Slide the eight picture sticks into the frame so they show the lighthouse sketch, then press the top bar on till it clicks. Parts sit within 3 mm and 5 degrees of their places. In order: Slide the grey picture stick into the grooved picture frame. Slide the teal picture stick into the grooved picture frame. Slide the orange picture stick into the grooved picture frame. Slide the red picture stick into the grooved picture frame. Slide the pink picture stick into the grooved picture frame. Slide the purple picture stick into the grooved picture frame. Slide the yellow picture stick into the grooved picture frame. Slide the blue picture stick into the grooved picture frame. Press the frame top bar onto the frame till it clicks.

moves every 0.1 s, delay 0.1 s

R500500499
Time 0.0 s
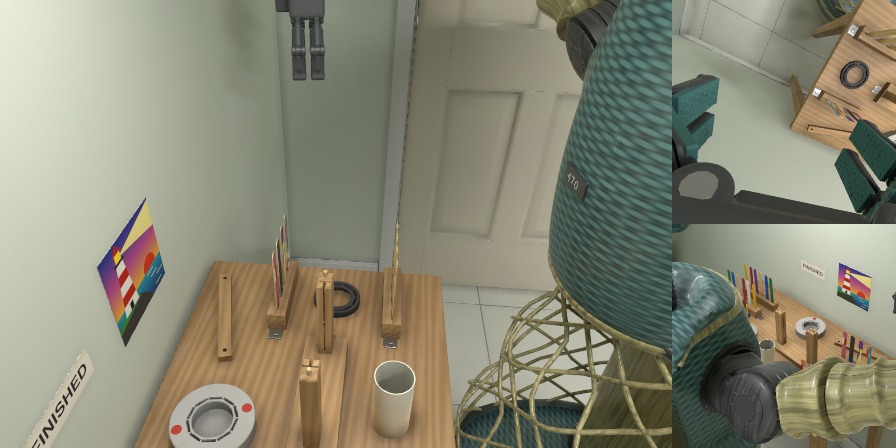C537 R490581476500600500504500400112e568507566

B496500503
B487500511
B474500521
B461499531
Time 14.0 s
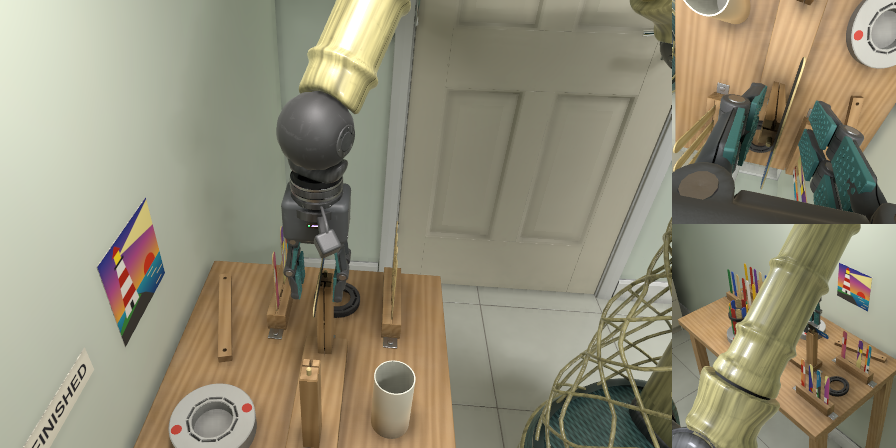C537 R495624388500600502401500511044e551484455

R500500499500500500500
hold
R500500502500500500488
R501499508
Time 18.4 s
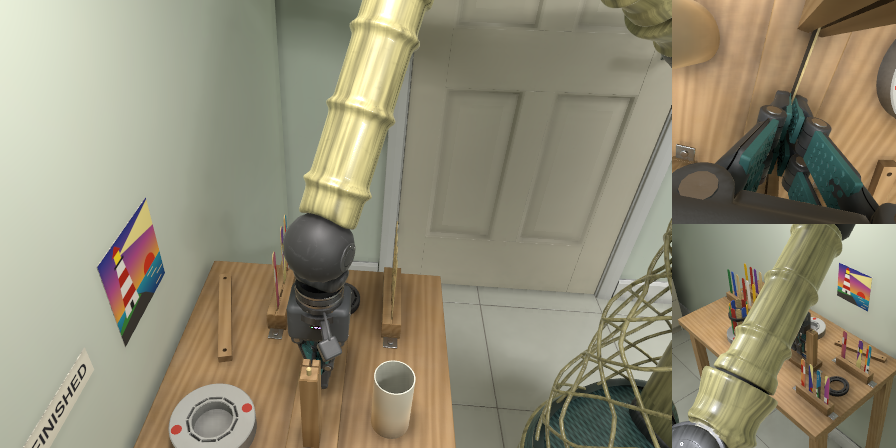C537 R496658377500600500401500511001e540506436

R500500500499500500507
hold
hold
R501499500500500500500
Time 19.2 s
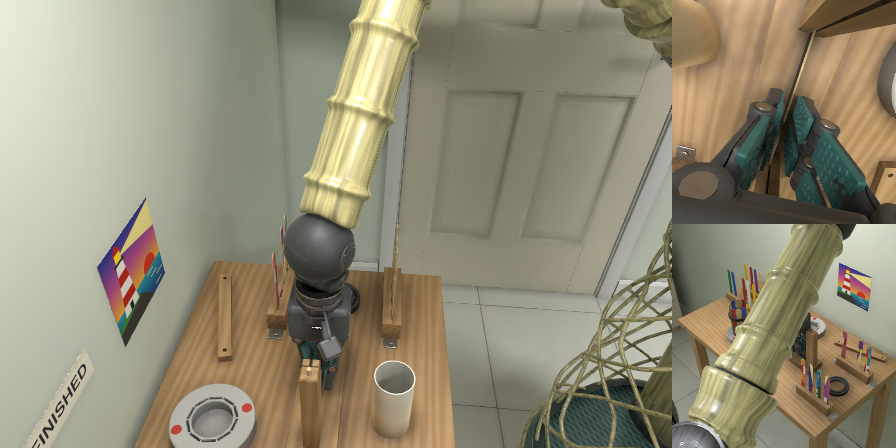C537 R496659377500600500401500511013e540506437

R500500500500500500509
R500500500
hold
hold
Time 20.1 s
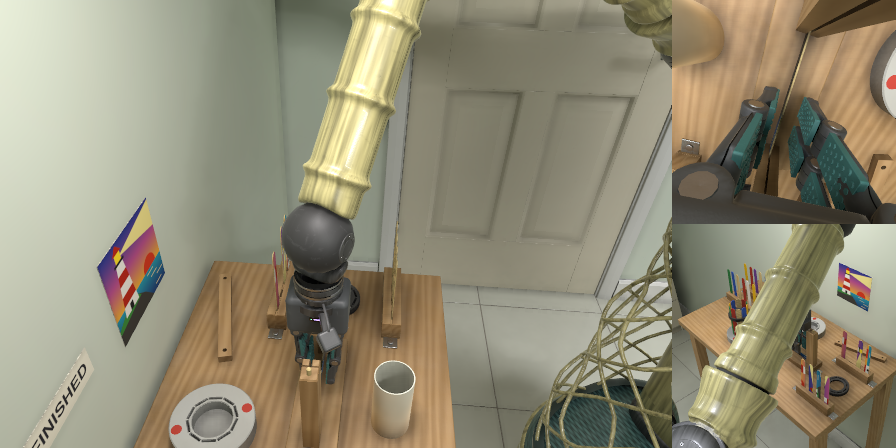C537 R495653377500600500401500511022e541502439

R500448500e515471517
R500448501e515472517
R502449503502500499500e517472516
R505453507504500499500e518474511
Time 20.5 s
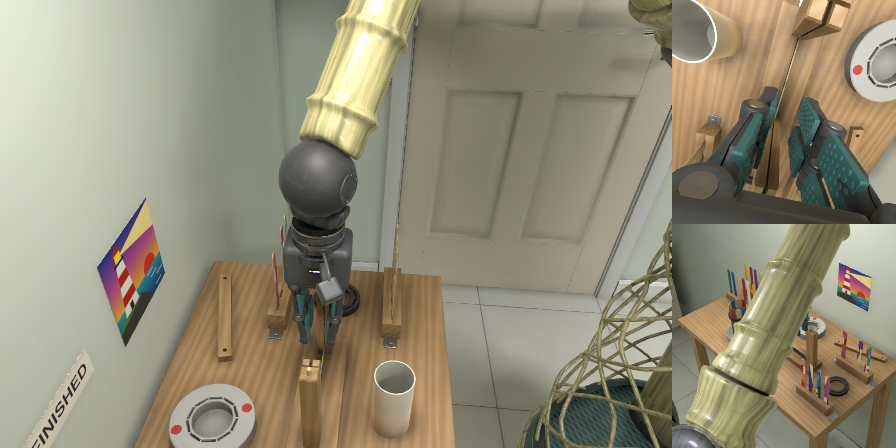C537 R495632378500600499401500511022e548490446

R513468519509500499500e520475501
R521485532515500498514e520478489
R525496538518500498500e519482482
R526500540519501498500e518485478
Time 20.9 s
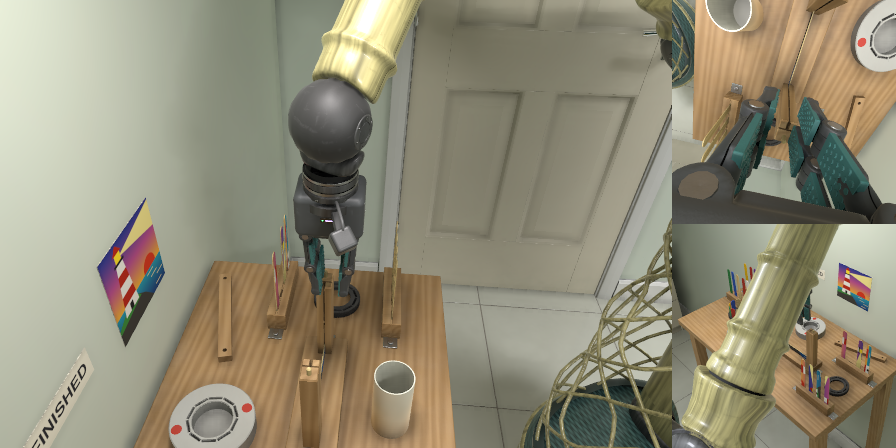C537 R501617386502599512401500511024e556478447

R526501540519501498500e516488476
R526501539519500498500e521488465
R526501539520500498500e525489456
R527501539520500498500e521494459
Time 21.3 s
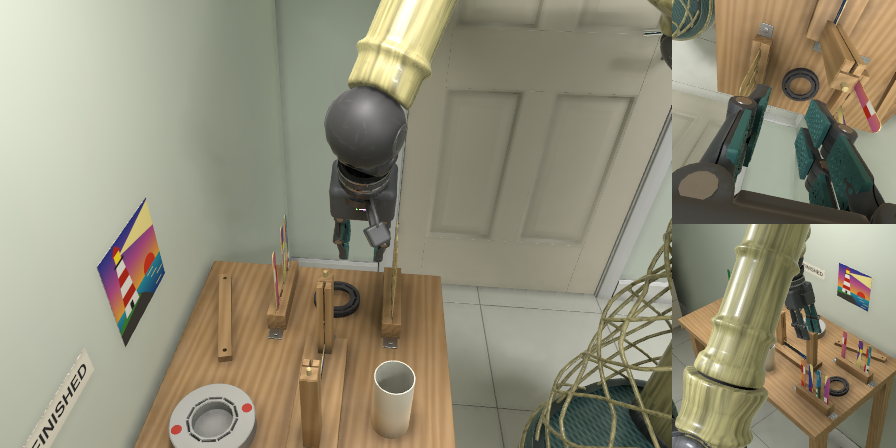C537 R512617403504592538401500512036e565472437

R526502539519500497500
R525507540518500497500
R521522533516500498500e509516449
R515534522512500499500e501527447
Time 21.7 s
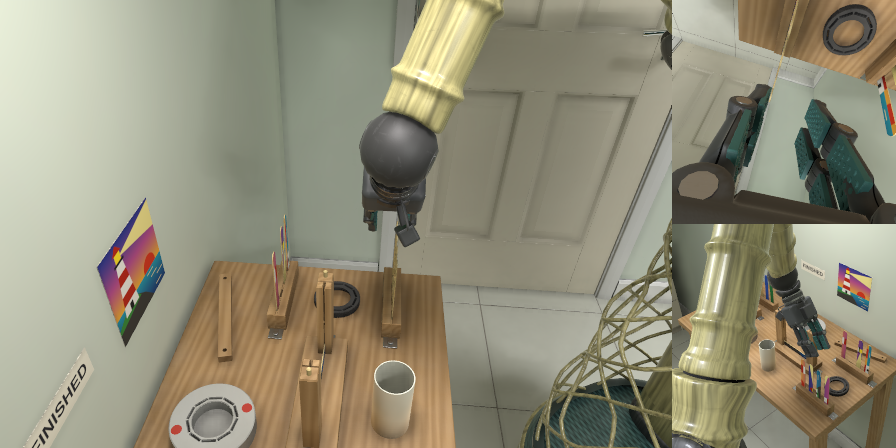C537 R524618420508579561401501511036e572471422

R508534509507500500500e492527465
R502526504
R500515503
hold
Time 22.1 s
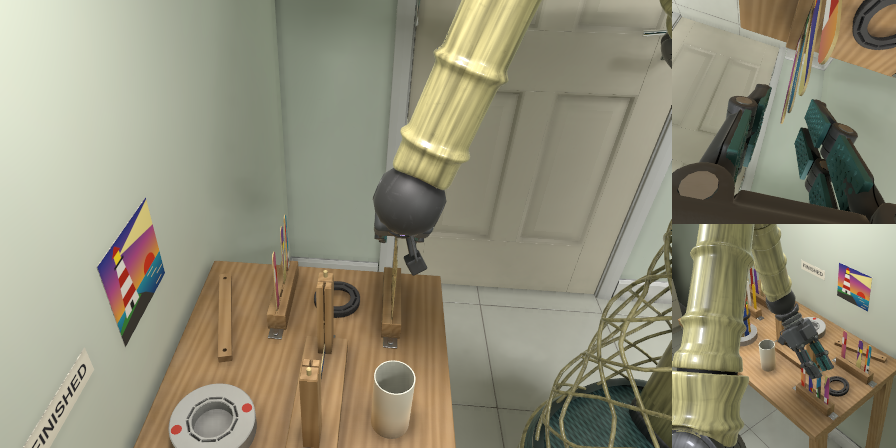C537 R528631426508571570401500512036e570481406

hold
hold
R499498500500500499479
R499496499500500499464
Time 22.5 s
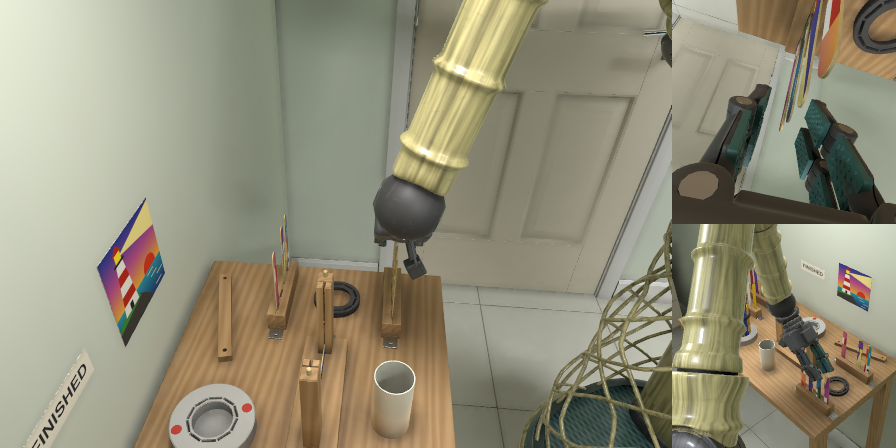C537 R528632426508571570401500512036e569481405

hold
hold
hold
R500498500
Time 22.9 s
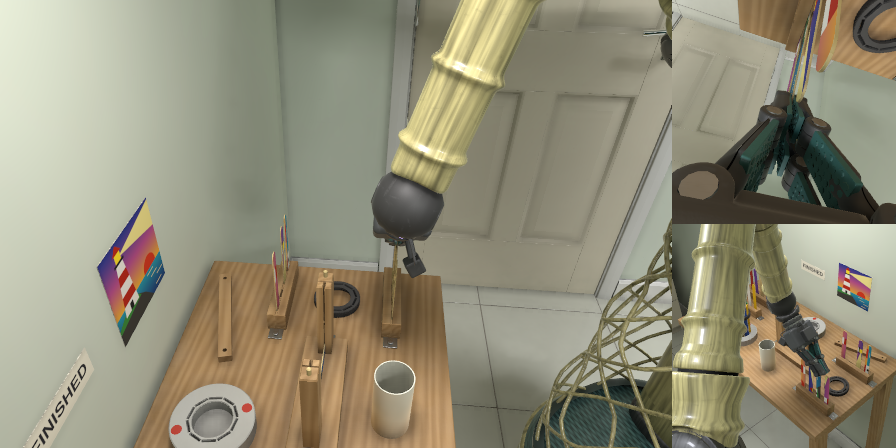C537 R528631425509571570401501512000e570481406

R500489500
R500478500e510484510
R501467500e515477515
R500461501500500500500e519474516
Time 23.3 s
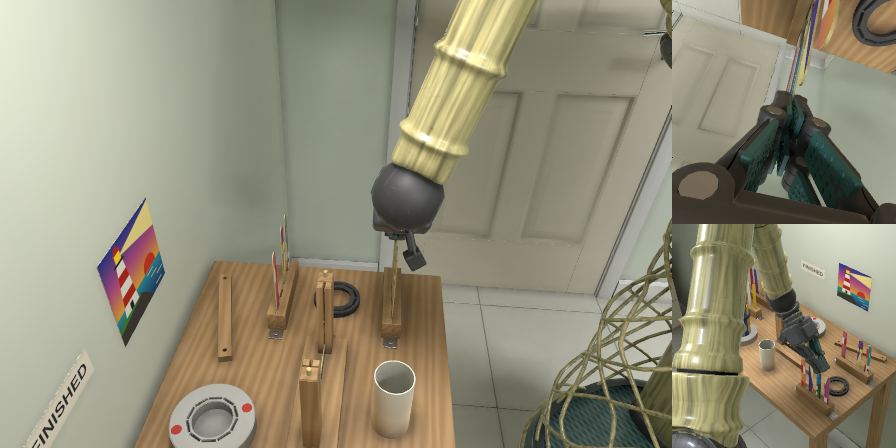C537 R527627425509571570401501511000e572478408

R500454501e523471518
R501449500e526470520
R501447500e527471520
R499449501499500500500e526473522
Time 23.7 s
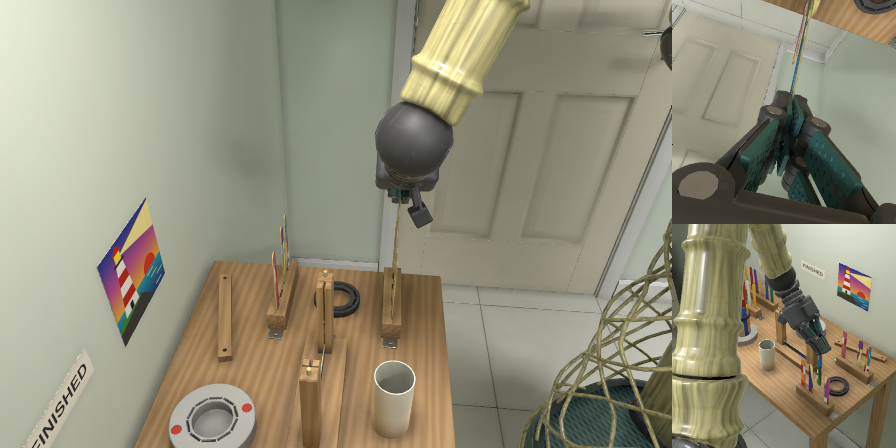C537 R527607425508571569401501511000e582465416

R495460502494500501500e519476532
R492473503488500501500
R490489504484500501500
R488499504482500502500
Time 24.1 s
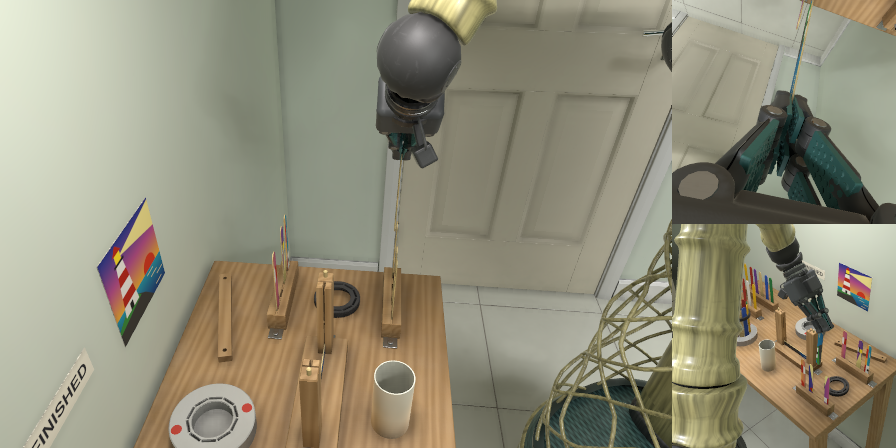C537 R526589426507578562401501511000e591454430

R488505503482500502500e492496552
R489506503482500502500
R489508503481500502500
R489509502481500502500
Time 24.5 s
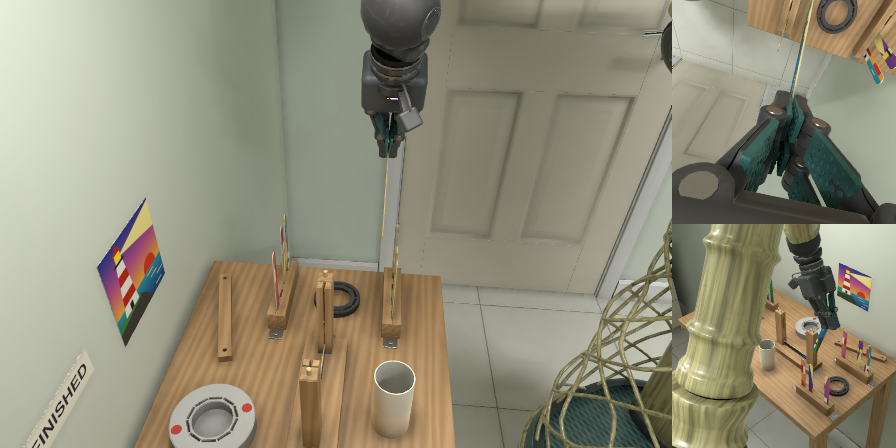C537 R521591428505592539401501511000e588452452

R489511500482500502500e488509554
R489512499482500502500
R488514499481500502500
R488515498481500502500
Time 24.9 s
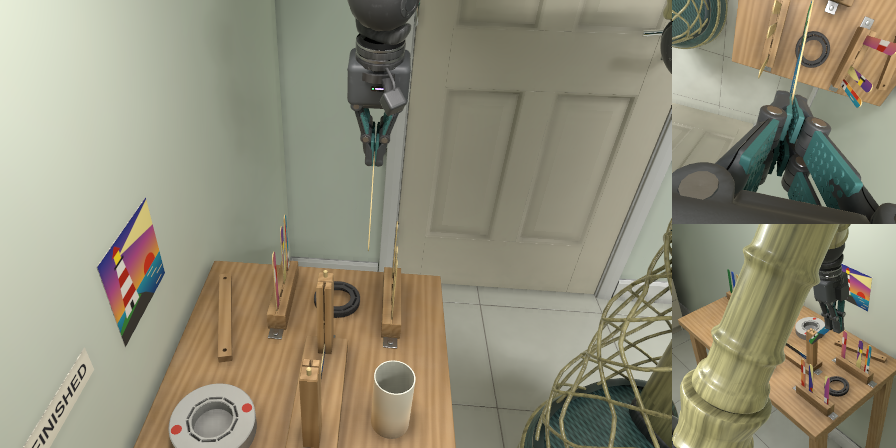C537 R516596428502599513401501511000e584455475

R489516496482500502500
R489517494481500502500
R489517493481500502500e482534554
R488518493482500502500e481539553
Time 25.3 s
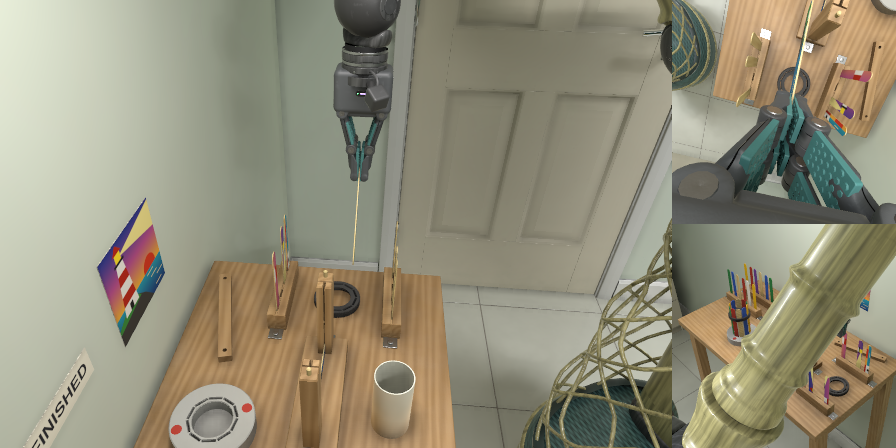C537 R511603426499599484401501511000e577465497

R488520491481501502500
R488520489481500502500
R488521487481500502500
R488522485481500502500
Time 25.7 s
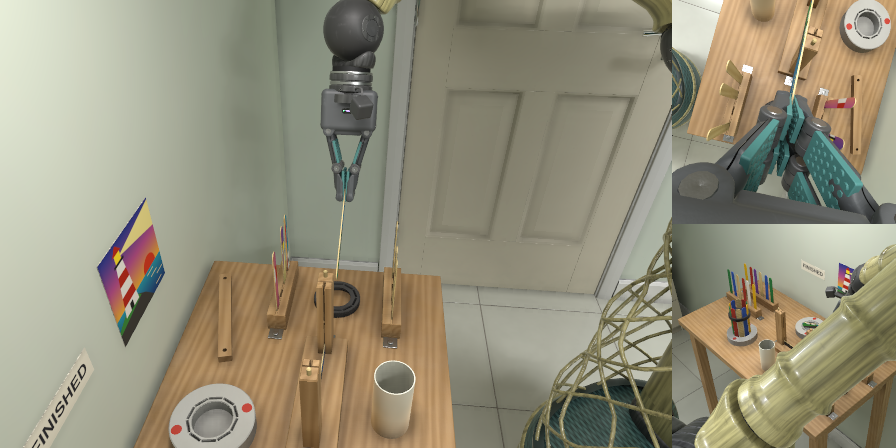C537 R505611423496591458401501511000e569484518

R488522483481500502500
R488522483482500502500
R491521488486500502500
R495518492491500502500
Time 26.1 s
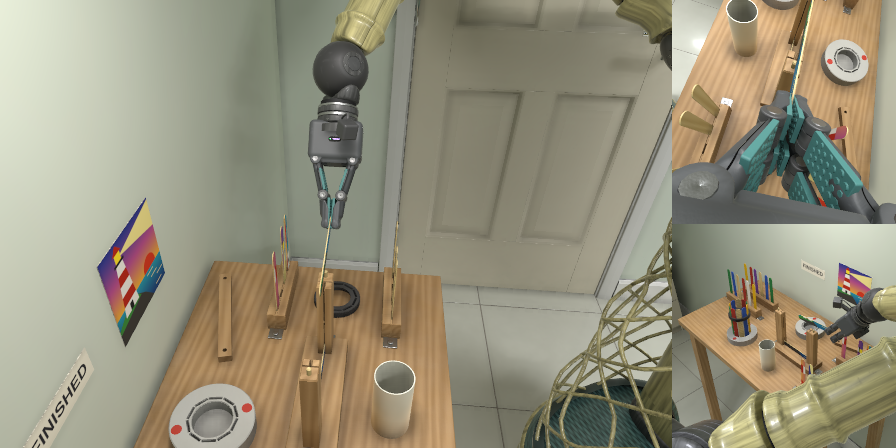C537 R500621416494576435401501511000e561510535

R499511495
hold
R501499499500500500500
hold
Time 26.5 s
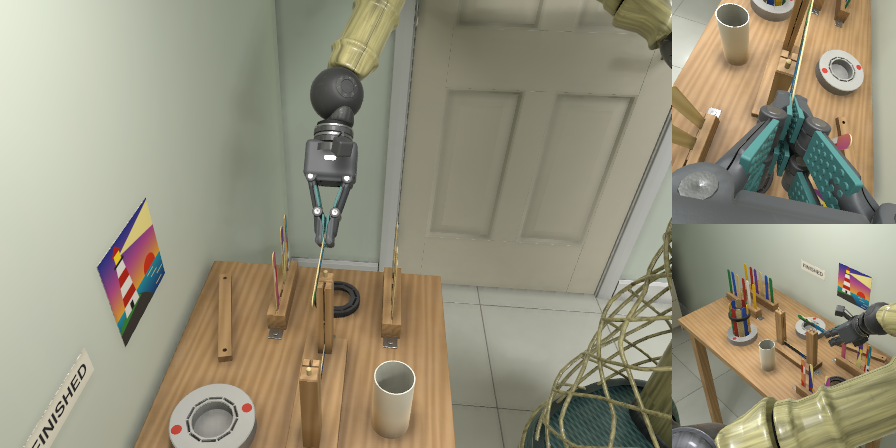C537 R498626414492571430401500511000e559520539

hold
hold
R501500498
R501500497
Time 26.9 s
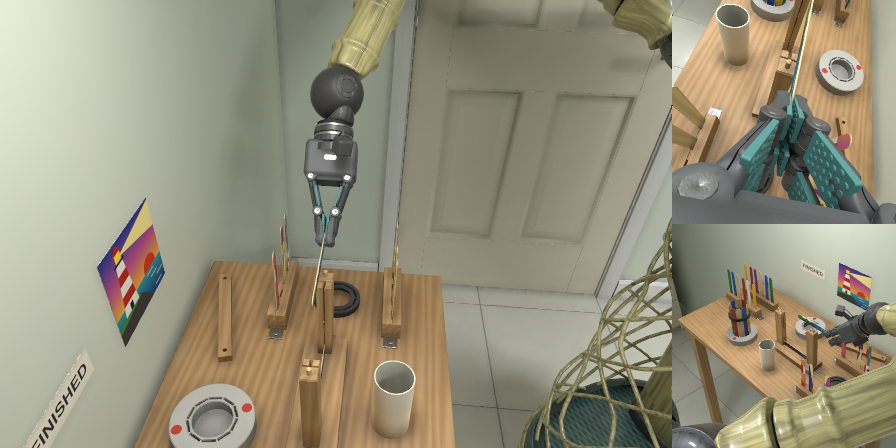C537 R498626414492570429401501511000e559520539

hold
hold
hold
R501504500e499506502
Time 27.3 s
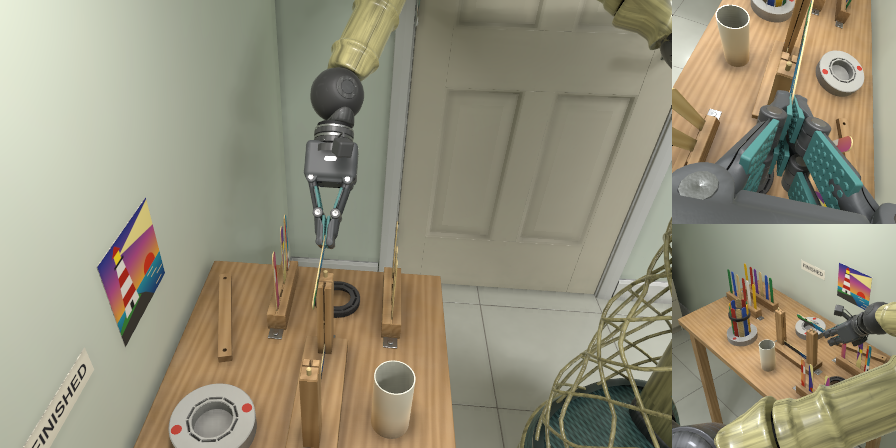C537 R498626414492571430401501511000e559520538

R501508500
R501508500
R501506500
hold
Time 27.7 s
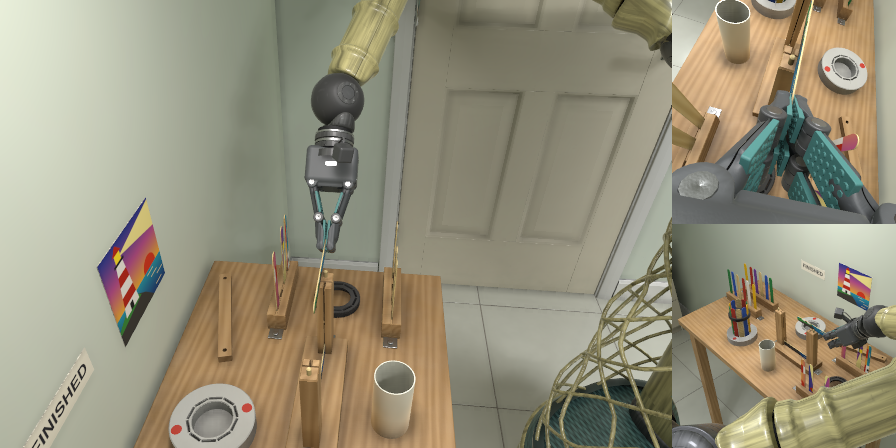C537 R498629414492571430401501511000e558523539

R500500499500500500538
R500500499
hold
hold
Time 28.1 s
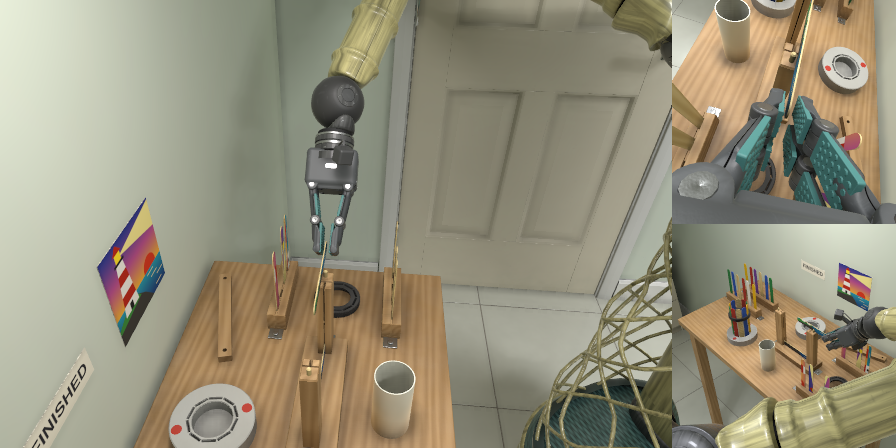C537 R498630414492570429401501511023e558523539

hold
hold
R500500499501500500500
R500498493506500499500
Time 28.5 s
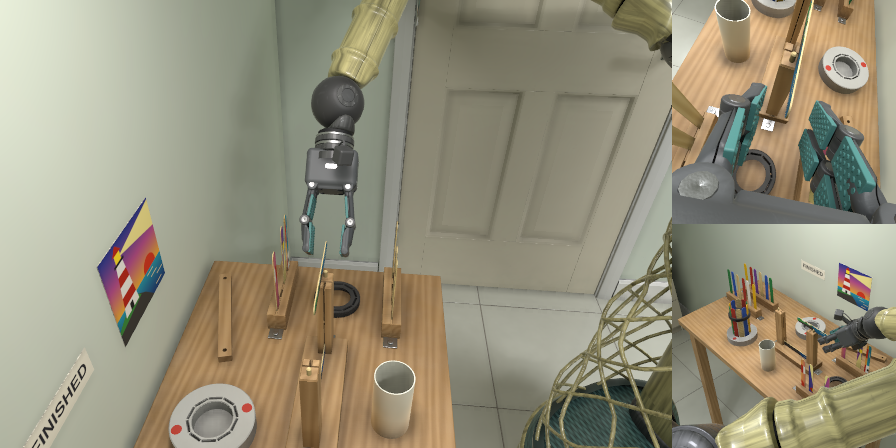C537 R498630414492571430401501511044e558523539

R499497487512500499500
R498496482515500499500e488450443
R499495481516500499500e491453439
R500495482517500498500e494452433
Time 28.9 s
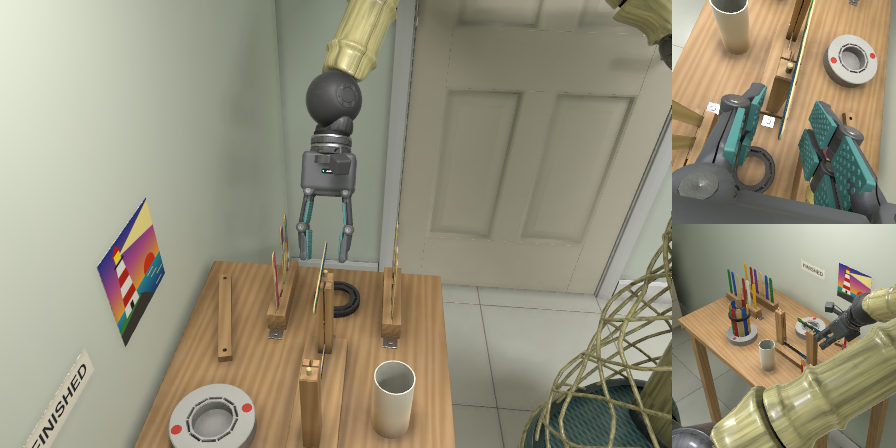C537 R498629408494582442401501511044e554508523

R499495483517500498500e496455427
R498497481517500498500e499461425
R498496478518500499500e502467421
R498495477519500499500
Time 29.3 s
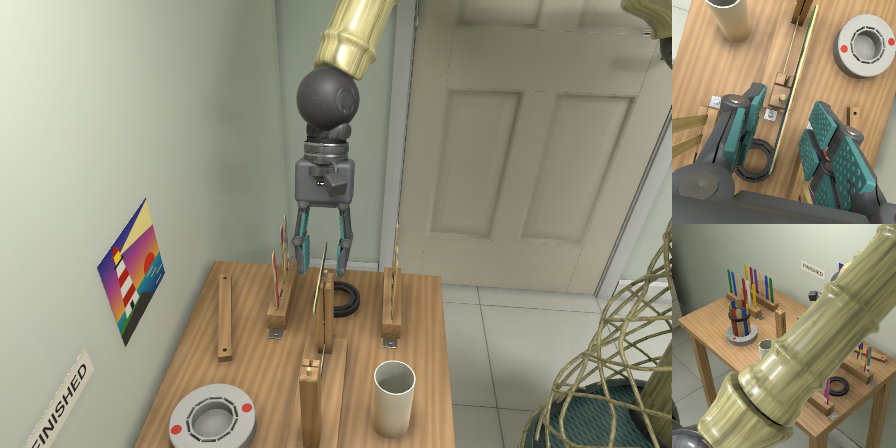C537 R497627401497594465401501511044e551490492

R498494477520500498500
R498496478519500498500
R498497481516500499500
R499498486511500499500
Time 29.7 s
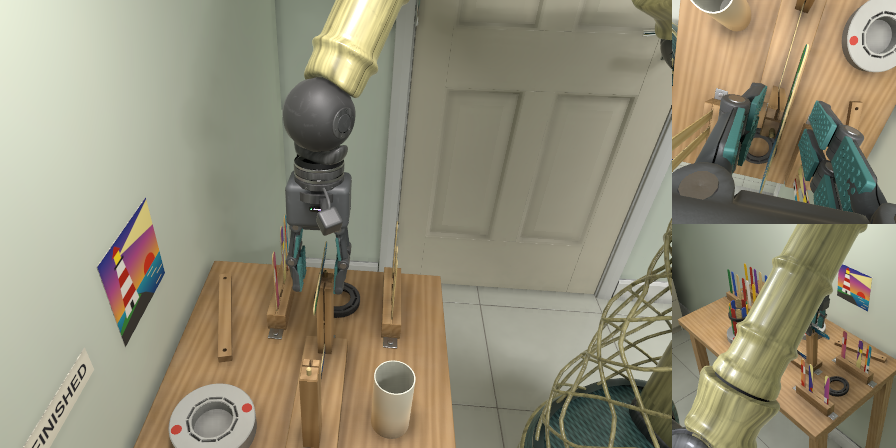C537 R495625391500600492401501511044e554481459

R500498493
R500500499502500500500
Re499501501
hold
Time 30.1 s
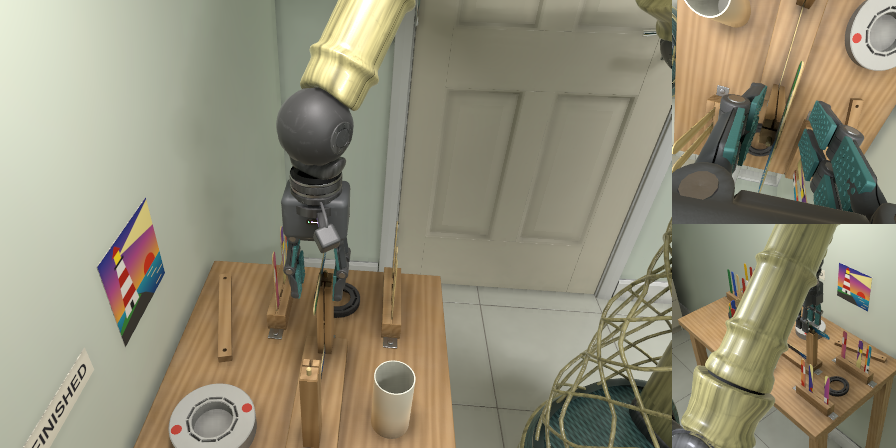C537 R495624389501600500401501511044e555480447

hold
R501498500499500500471
R501497500499500500460
R501498500500500500460
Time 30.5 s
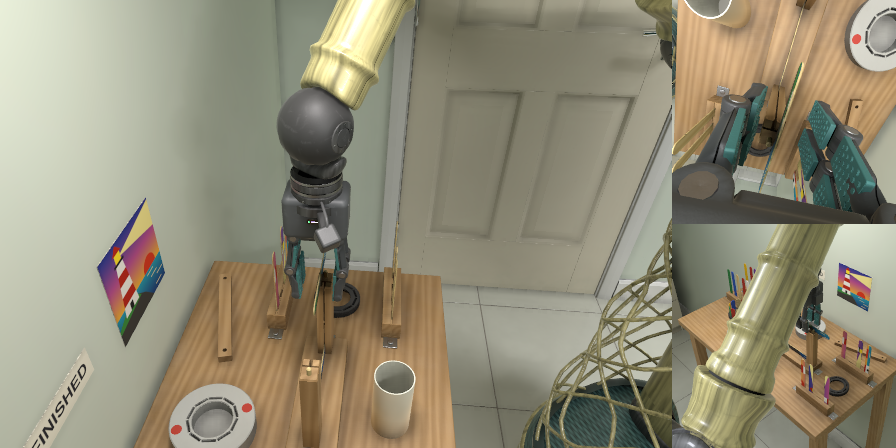C537 R495624388501600499401501511036e555480448

R500500500500500500474
hold
R500499499
R500493498
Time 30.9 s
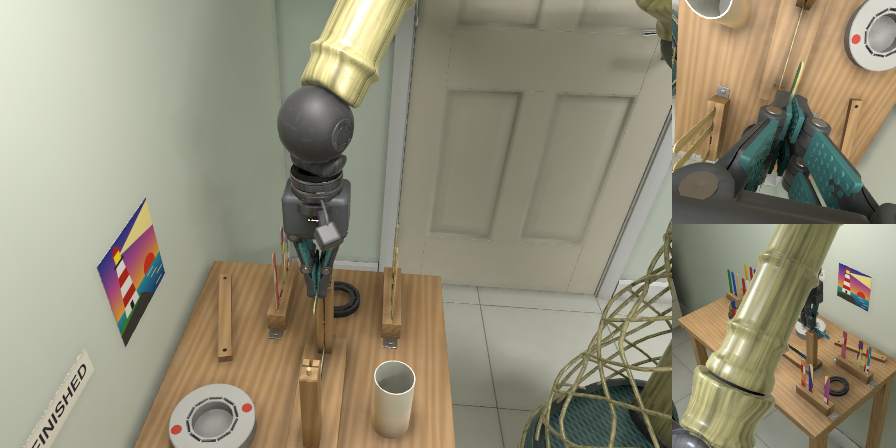C537 R495624388501600499401501511001e555480448

R500487493
R501488479
R500494466
R499500460e498508474
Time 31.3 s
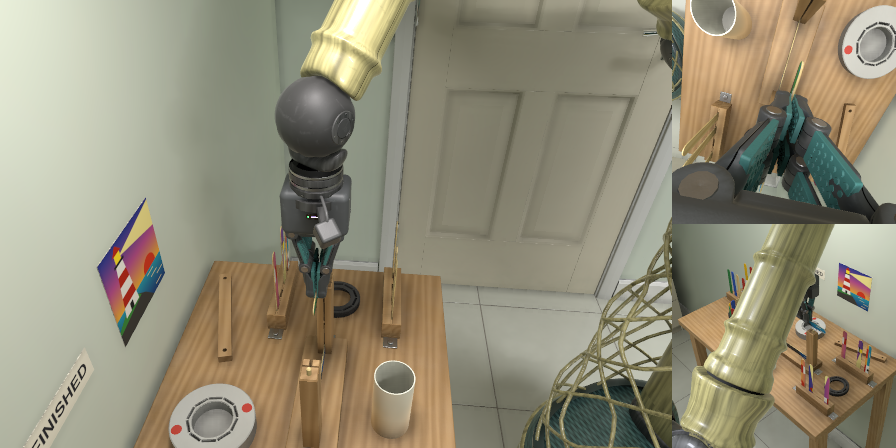C537 R495619382501600499401501511001e556479446

R499502463e496510476
R500506475e497509483
R501510489e496508490
R500508497e497505496
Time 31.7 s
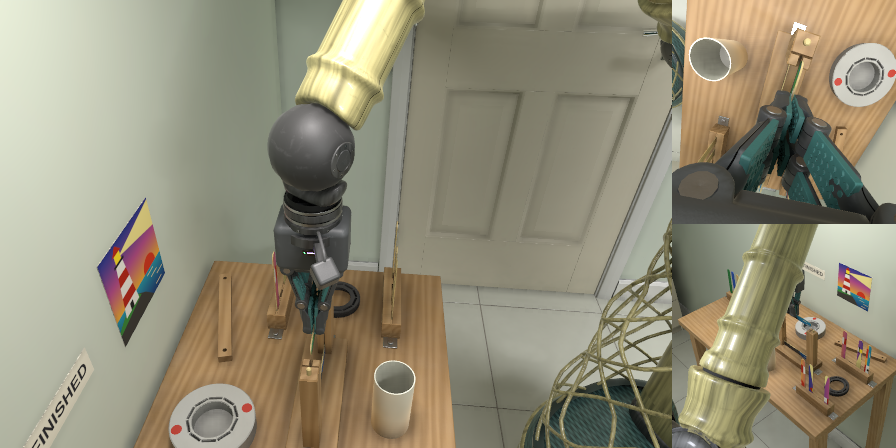C537 R495621369501600500401501511001e555483436

Re499501500
R501500500
hold
hold
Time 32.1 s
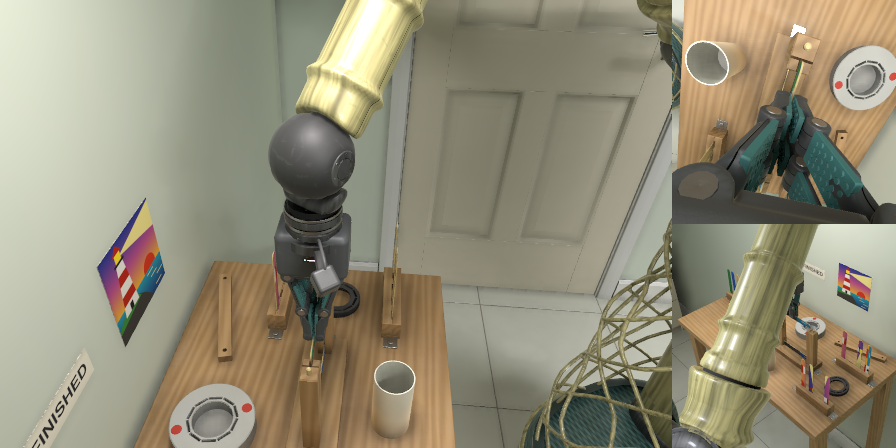C537 R495623369501600499401501511001e554484435

hold
R500500501
hold
hold
R500499500
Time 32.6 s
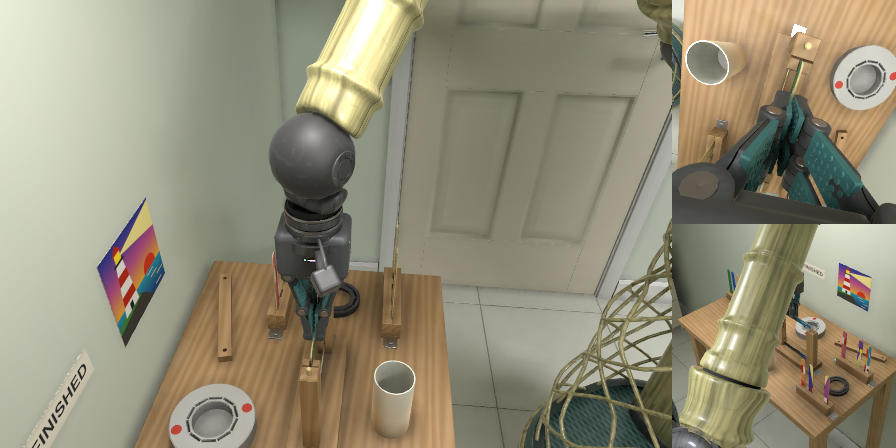C537 R495623369501600499401501511001e554484435

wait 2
R500503500
R500507499
R500512499
R500517499
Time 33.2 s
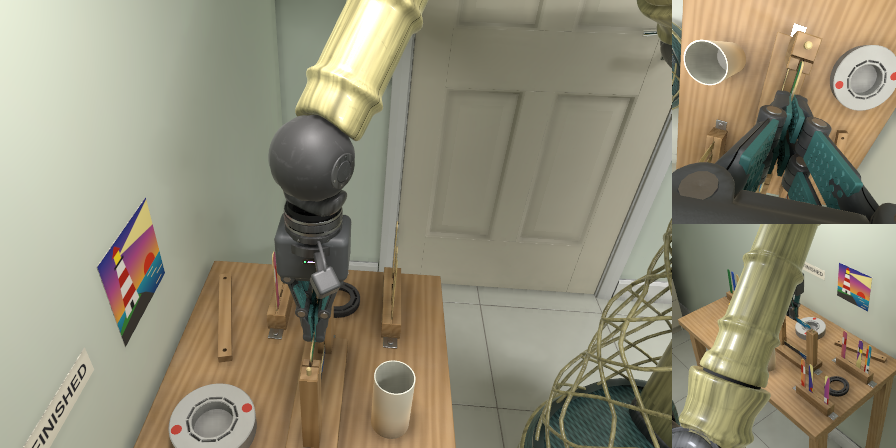C537 R495624369501600499401501511001e554484434

R500526500e491514493
R500533499e489519491
R500538499e488522489
R501537499e489522489
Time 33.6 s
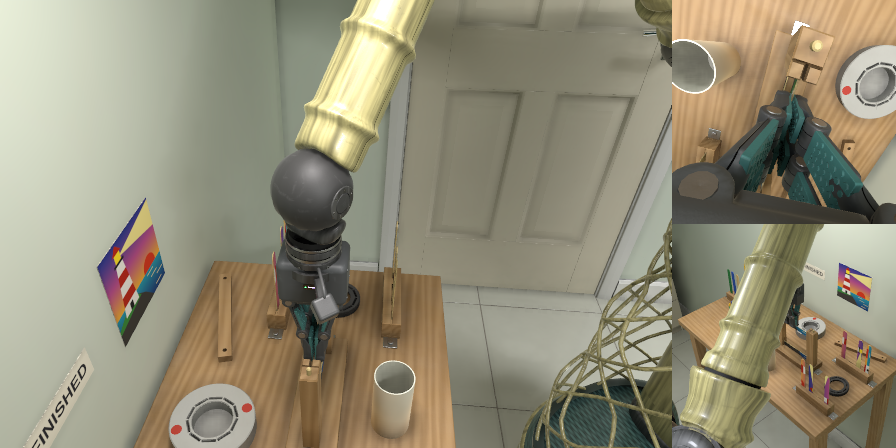C537 R494635369501600499401501511001e550491431

R501536499e489522489
R501534499e490522489
R501526499
R501518500
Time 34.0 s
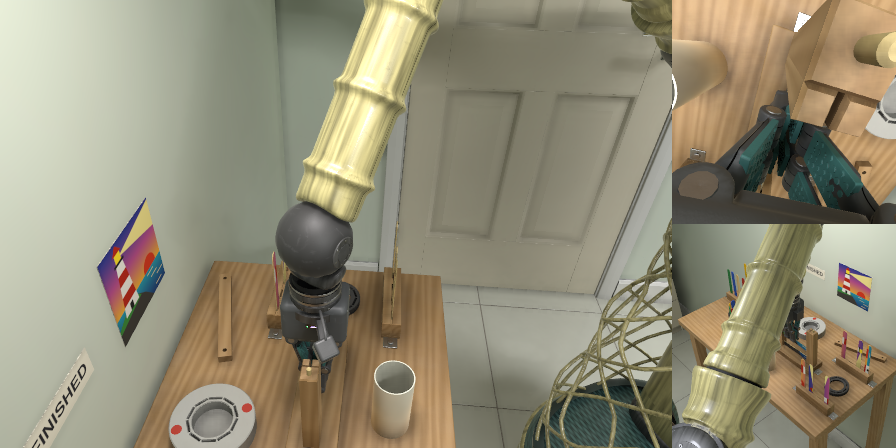C537 R495651369500600499401501512001e546500426

R501508500
R501502499500500500500
hold
R501501500
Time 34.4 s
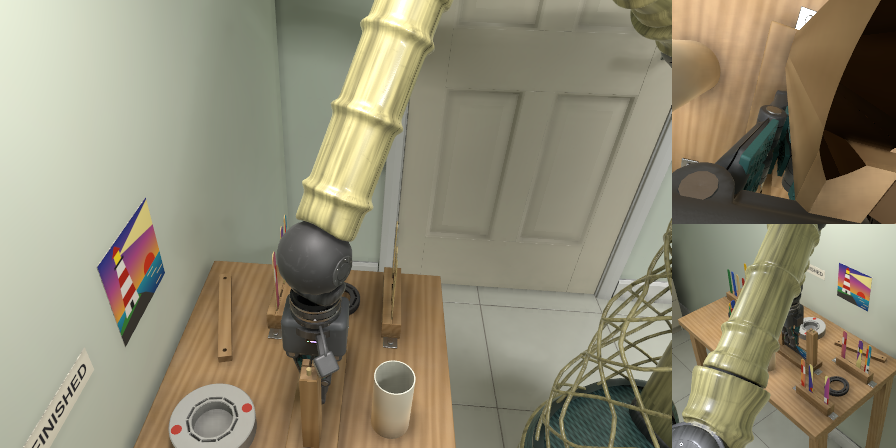C537 R495655369500600500401500512001e545503424

R501501500499500500516
hold
hold
hold
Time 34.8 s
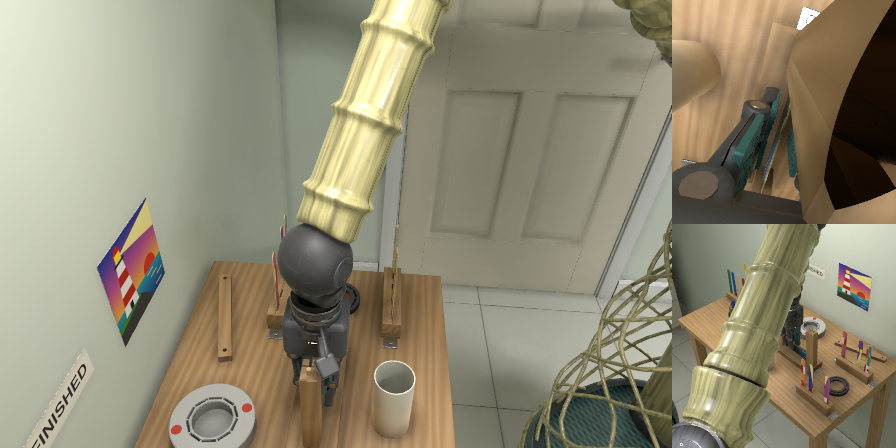C537 R495656369501600500401501512023e545503424

R500497499
R500487500
R500475500
R500460501e510476514
